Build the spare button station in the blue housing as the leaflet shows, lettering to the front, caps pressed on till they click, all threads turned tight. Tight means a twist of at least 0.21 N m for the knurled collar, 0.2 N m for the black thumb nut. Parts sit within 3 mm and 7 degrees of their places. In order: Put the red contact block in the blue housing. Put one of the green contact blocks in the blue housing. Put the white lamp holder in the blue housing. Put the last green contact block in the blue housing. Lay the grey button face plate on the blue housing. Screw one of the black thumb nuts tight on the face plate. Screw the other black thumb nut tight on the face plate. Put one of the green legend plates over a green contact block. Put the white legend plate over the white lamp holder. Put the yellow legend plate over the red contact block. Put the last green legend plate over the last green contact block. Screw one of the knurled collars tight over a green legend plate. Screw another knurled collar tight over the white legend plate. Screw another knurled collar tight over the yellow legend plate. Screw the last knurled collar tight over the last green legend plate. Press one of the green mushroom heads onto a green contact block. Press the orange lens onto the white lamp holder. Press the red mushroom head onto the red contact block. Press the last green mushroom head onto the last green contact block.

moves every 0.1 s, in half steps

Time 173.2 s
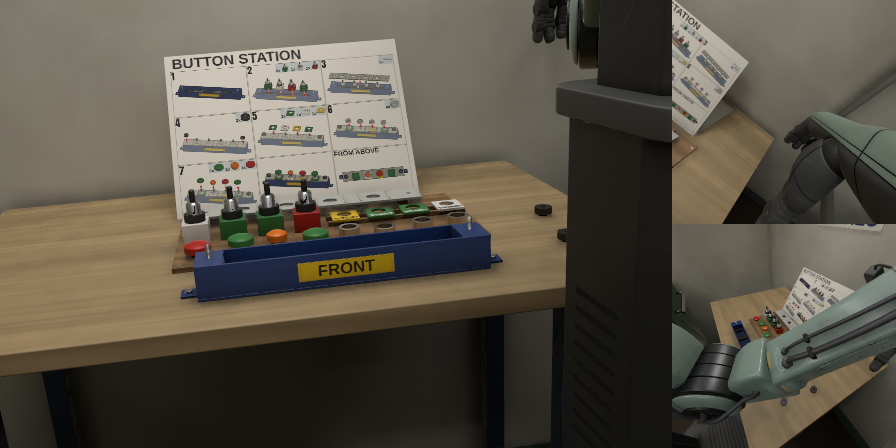C517 R587519553500600500480500598116t519487648i527625649m505626650r484626645e574511457

hold
R498500501
R499500506 B498500500
R498500510 B495500500
R496498514 B492500500
R496498517 B490500500
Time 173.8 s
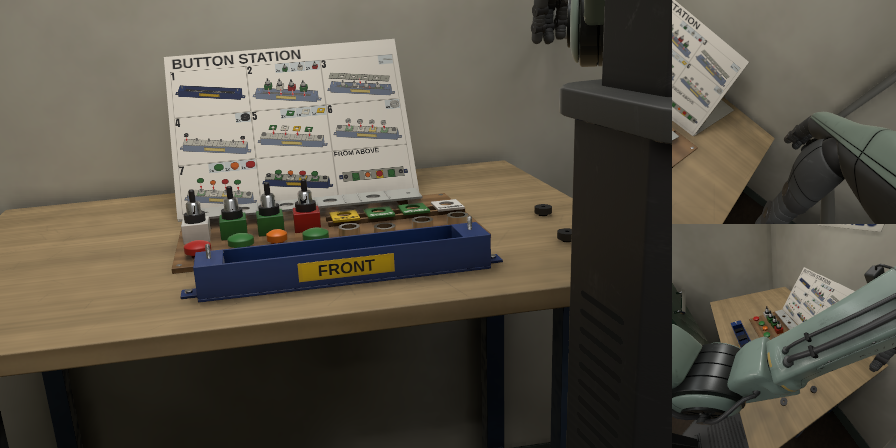C517 R587519553500600500480500598116t519487648i527625649m505626650r484626645e575510457

R496498521 B488500500
R496500524 B486500501
R491496518 B485500501
R489492512 B485500501
R496490511 B485500500
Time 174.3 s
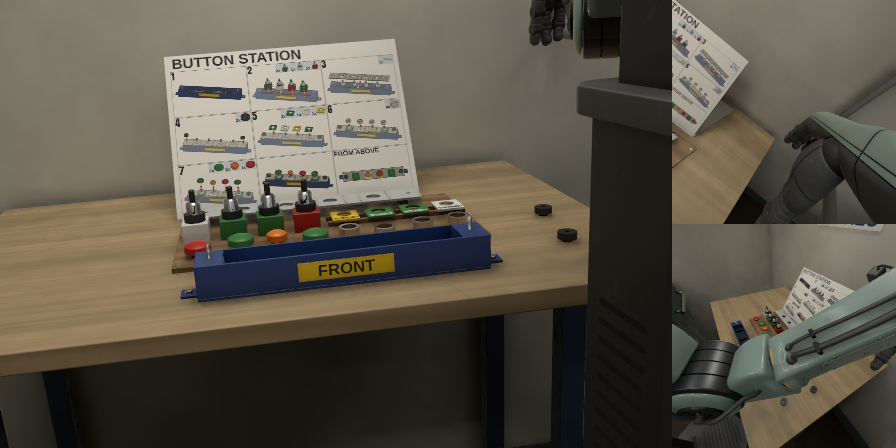C517 R586520554500600499480501598116t519487648i527625649m505626650r484626645e576507453

R500496518 B486500500
R499504527 B486500499
R496504529 B487500499
R494500521 B489500500
R495498512 B490500500
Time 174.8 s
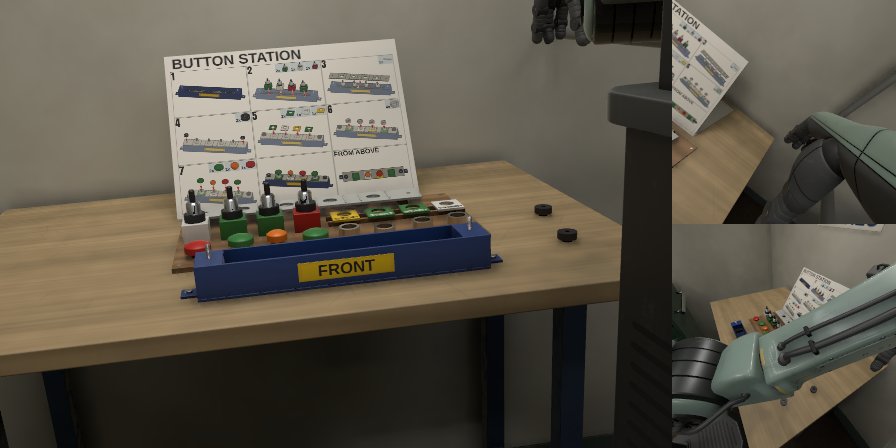C517 R587519553500600499480501598116t519487648i527625649m505626650r484626645e577503450

R497498513 B491500500
R499500511 B494500500
R499502506 B496500500
R498504501
R499502498
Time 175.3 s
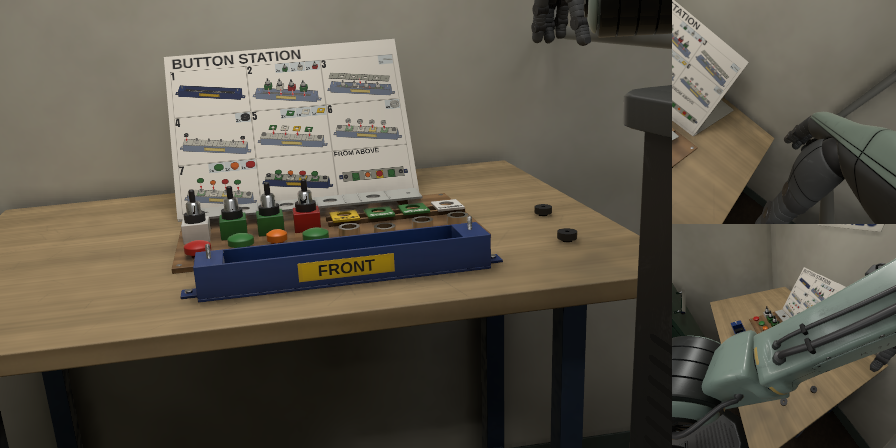C517 R587519553500600500480500598116t519487648i527625649m505626650r484626645e577501449

hold
hold
hold
Rr500498500
R499500496i502500500m501500500r500477500
